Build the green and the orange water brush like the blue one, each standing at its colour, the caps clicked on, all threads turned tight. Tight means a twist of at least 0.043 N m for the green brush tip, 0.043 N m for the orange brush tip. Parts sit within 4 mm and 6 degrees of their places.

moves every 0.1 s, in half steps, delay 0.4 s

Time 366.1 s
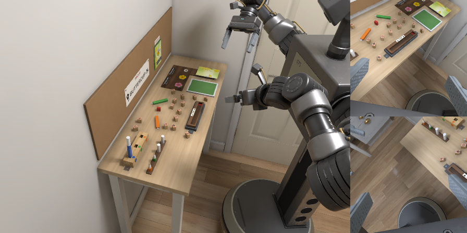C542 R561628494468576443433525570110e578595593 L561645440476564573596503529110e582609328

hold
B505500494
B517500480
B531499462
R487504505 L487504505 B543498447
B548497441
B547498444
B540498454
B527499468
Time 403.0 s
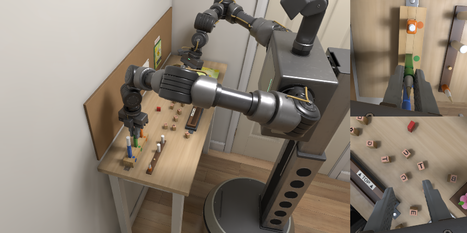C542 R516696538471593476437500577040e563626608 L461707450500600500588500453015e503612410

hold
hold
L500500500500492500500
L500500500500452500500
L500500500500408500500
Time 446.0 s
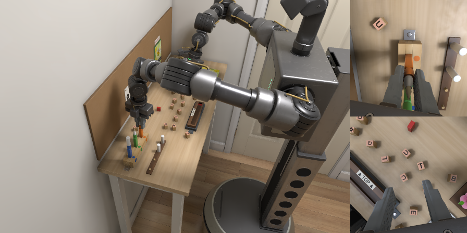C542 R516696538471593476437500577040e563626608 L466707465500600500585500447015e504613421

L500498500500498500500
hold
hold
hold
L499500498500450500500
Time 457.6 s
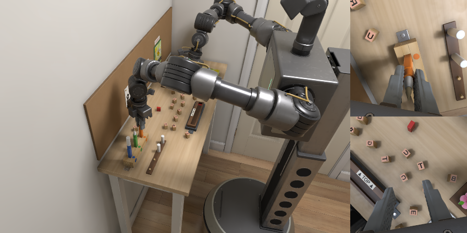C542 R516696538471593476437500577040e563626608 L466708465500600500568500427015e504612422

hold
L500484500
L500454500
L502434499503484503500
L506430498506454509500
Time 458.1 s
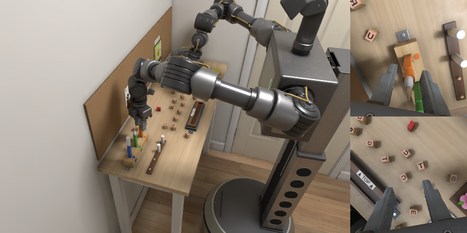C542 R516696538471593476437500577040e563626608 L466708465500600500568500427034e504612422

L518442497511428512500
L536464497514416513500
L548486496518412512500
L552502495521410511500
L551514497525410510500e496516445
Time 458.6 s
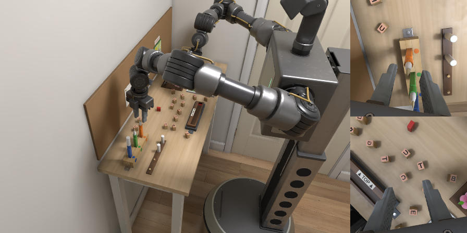C542 R516696538471593476437500577040e563626608 L467694465496600503583505444034e506605418

L547524498527410507500
L543532497530412504500
L538542496534414503500
L534556497534418503500
L528570497532428502500
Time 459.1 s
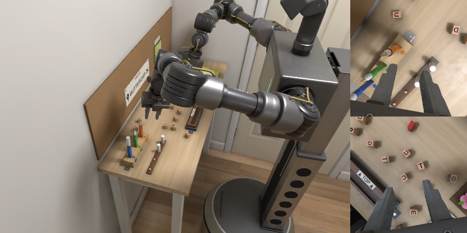C542 R516696538471593476437500577040e563626608 L479693464479597512595518525034e505605400

L520574499525452500500e488560503
L513568501512478499500
L506548498
L502524499
hold
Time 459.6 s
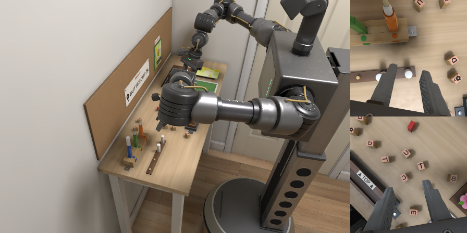C542 R516695538471593476437500577040e563626608 L488708463464592519553503585034e502618396

hold
hold
L498520501500500500496
L498538501
L498542501
L499532498
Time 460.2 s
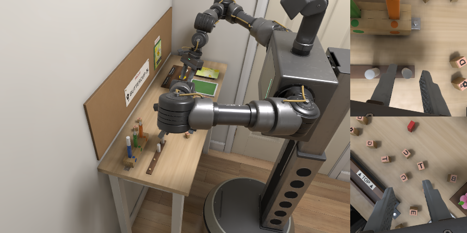C542 R516696538471593476437500577040e563626608 L490716463464591520549500587034e501626396

L499518498
hold
L502500499
L502500499500498500479
hold
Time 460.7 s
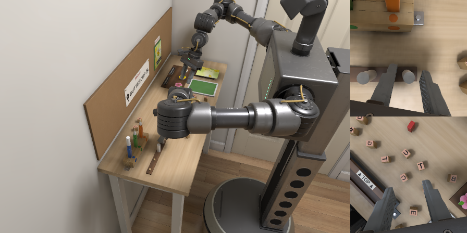C542 R516696538471593476437500577040e563626608 L489724463464591520549500587034e500633397

L500500500500500500500
hold
hold
hold
L500468500500500500492
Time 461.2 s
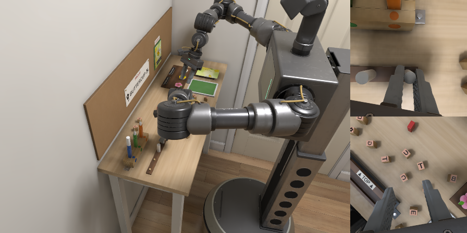C542 R516696538471593476437500577040e563626608 L489725463464591519548500588014e500634397

L496434501500498500500
L480406501500496500500e508426498
L464392503500496500500e513416493
L445392504500494500500e516420490
L431400506500494500500
L423414508500496500500
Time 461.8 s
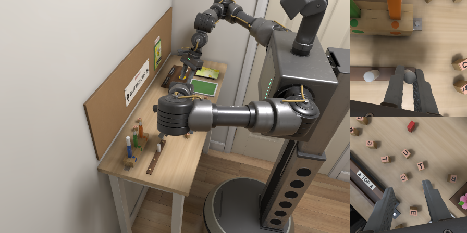C542 R516696538471593476437500577040e563626608 L488716463464591519547500588014e501628396

L425434507500496500500
L445472504
L466502503
L484510502
hold
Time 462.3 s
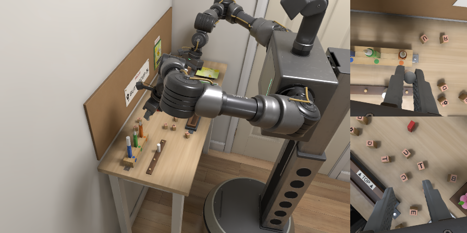C542 R516696538471593476437500577040e563626608 L472689465463591518543500590014e504610395

hold
hold
L501516498
L499530498
L499536498
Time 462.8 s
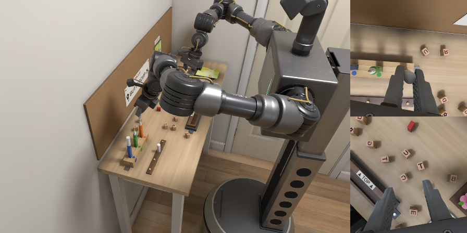C542 R516696538471593476437500577040e563626608 L465688465463591517542500591014e504609396

L499536498
L502534499
L502526499
L502520499
L500514500
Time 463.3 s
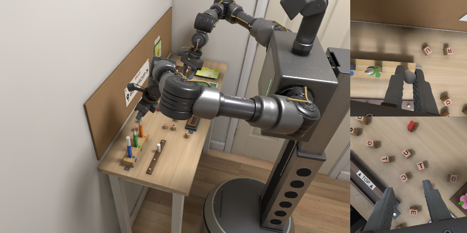C542 R516696538471593476437500577040e563626608 L465695465463591517542500591014e503613396

L500514500499498498500
L500518500
L500524500
L499526498
L499526498
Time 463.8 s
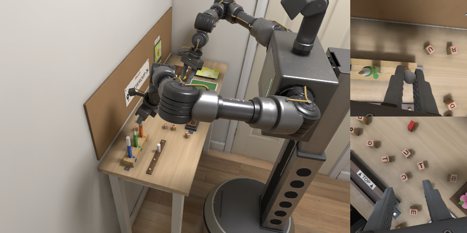C542 R516695538471593476437500577040e563626608 L465699465462591518542500591014e502617396

hold
L499520498
L499514498
L499508498
L499502498
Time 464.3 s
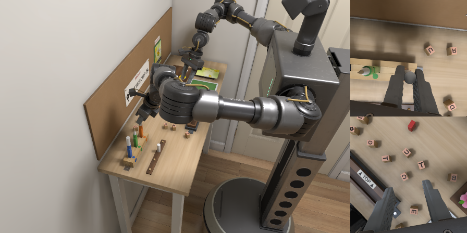C542 R516695538470593476437500577040e563626608 L465700465461590518541500591014e502618397

hold
L502502499
hold
hold
L502502499499502498520
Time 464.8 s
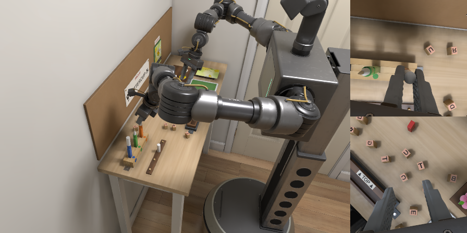C542 R516696538471593476437500577040e563626608 L465700465462591517542500591014e502617396

hold
hold
hold
L500494500
L500472500
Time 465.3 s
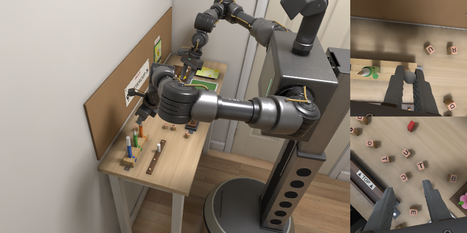C542 R516696538471593476437500577040e563626608 L465700465462591517542500591015e502617397

L501452498500498500500e509462496
L515456488
L535480474
L557520458500498500500
L571554446500496500500
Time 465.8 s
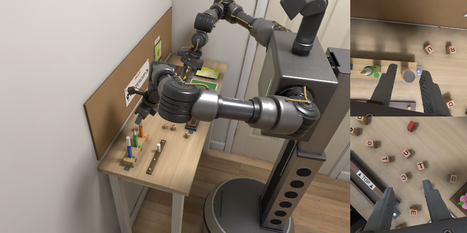C542 R516696538471593476437500577040e563626608 L465696465463591517542500591034e503616396

L569580447499496498500
L559592456499496498500
L540586473e493552489
L519566487
L507538494
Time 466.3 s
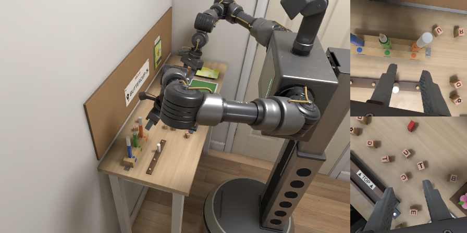C542 R516696538471593476437500577040e563626608 L478699455462591516540500592034e504614388

hold
hold
hold
hold
L498520501500498500496
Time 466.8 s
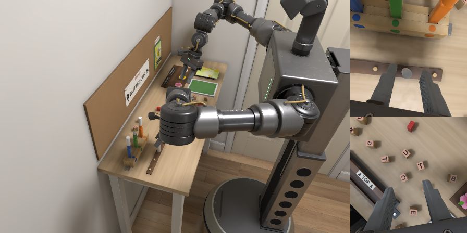C542 R516696538471593476437500577040e563626608 L485716450463591516539500592034e503626385

L498540501
L500544500
L500534500
L500518500501498502500
hold
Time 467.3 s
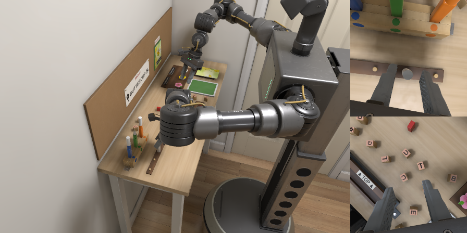C542 R516696538471593476437500577040e563626608 L485719450463591515538500593030e503627385

L502500501
L502500499500500500478
L500500500
hold
hold
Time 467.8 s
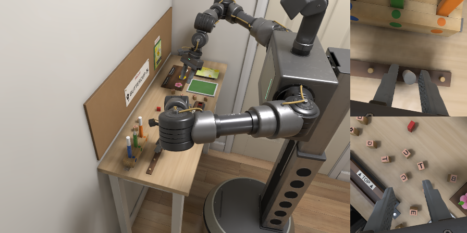C542 R516696538471593476437500577040e563626608 L485725450462591515537500593030e502633386

hold
hold
hold
hold
L500470500
L496434499
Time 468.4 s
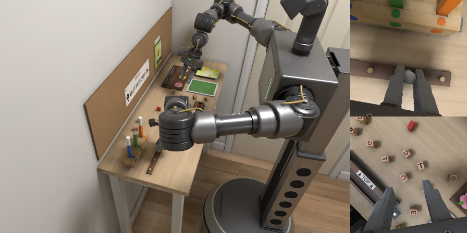C542 R516696538471593476437500577040e563626608 L485725450462591515537500593014e502633386

L481406499498498501500
L463392499498496499500e513414495
L442390501499494498500
L428400502500494500500
L422414502
L423436499500498500500
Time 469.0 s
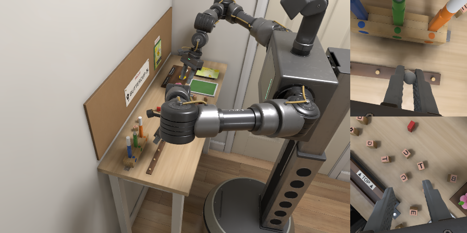C542 R516696538471593476437500577040e563626608 L482710450462591515536500593014e503625385

L444472500
L467502500501498502500
L484512500
hold
hold
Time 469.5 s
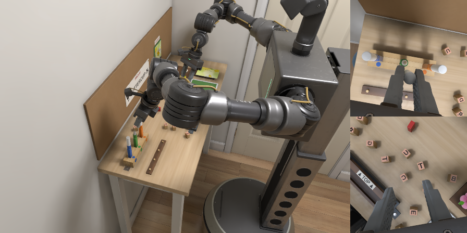C542 R516696538471593476437500577040e563626608 L463687450462592513533500594014e506609385

hold
hold
L502514499
L502528499
L502534499
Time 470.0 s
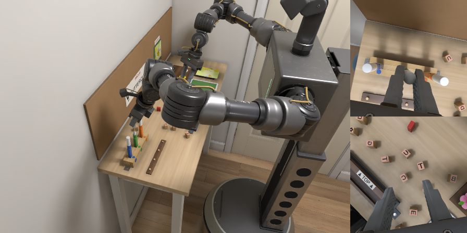C542 R516696538471593476437500577040e563626608 L460689450461591513532500595014e506610386

L500534500500500500500
L500532500
L500526500
L500518500
L500514500
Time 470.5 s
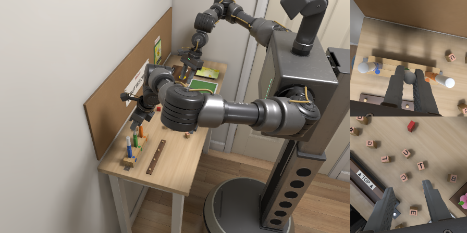C542 R516696538471593476437500577040e563626608 L461694450461591513532500595014e505613386

L502512499e499500504
L502516499499500498500
L499520498
L499524498
L499526498
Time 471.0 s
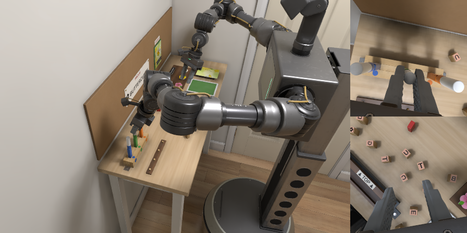C542 R516695538471593476437500577040e563626608 L460699450461591513532500595014e504617386

L499522498
L499516498
L499510498
L499504498
L499498498
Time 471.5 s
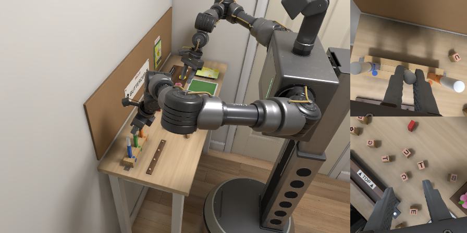C542 R516695538471593476437500577040e563626608 L461700451460591513532500595015e504617386

hold
L502496499
hold
hold
hold
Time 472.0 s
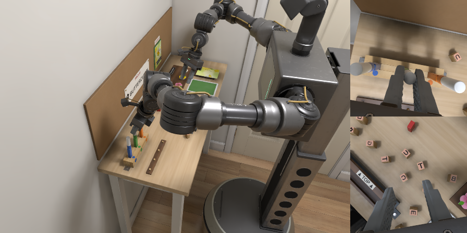C542 R516696538471593476437500577040e563626608 L460700450462591513532500595014e504617386

hold
L502500499500500500536
hold
hold
L500500500
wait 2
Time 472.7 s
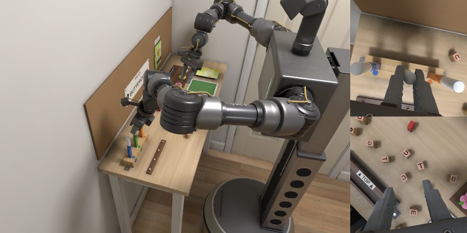C542 R516696538471593476437500577040e563626608 L460699450461591513532500595016e504617386

L500488500
L500466500
L508446498
L519434495
L538432488
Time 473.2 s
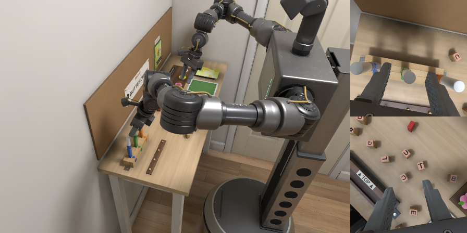C542 R516696538471593476437500577040e563626608 L461699450461591513532500595050e504617386

L557432481
L569440478e530440473
L572452477e534436479
L561476482e526454483
L544500488e512484489
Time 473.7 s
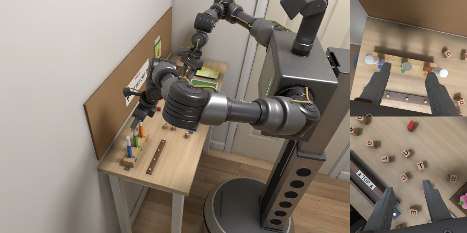C542 R516696538471593476437500577040e563626608 L465686449461591513532500595050e507608383

L523512494
L507508496499500498500
hold
hold
hold
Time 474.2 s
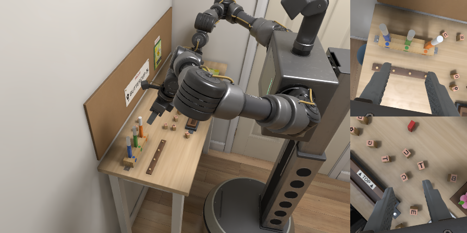C542 R516695538471593476437500577040e563626608 L481676444461591513532500595050e514596377

hold
hold
hold
hold
hold
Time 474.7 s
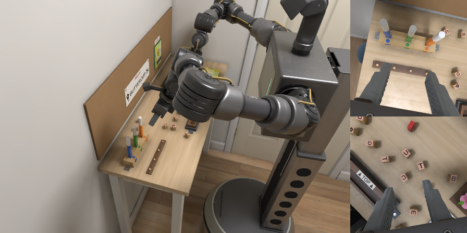C542 R516696538471593476437500577040e563626608 L482677444461591513532500595050e514596377

hold
hold
hold
hold
hold
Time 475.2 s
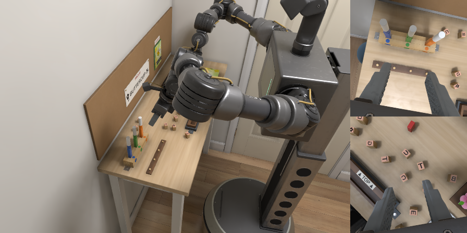C542 R516696538471593476437500577040e563626608 L482677444462591513532500595050e514596377

hold
hold
hold
hold
hold
